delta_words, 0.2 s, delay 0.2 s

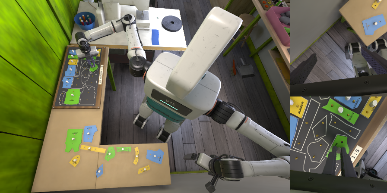R -326 904 646, 0 100 0, 93 0 36, 12. L 335 759 -36, 0 100 0, -86 0 51, 128. Base. Camera 958, 8 91 40, 100 -9 0

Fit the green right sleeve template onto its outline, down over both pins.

R left 1 down 15 near 1 tipaway 0 close 3 B500500500
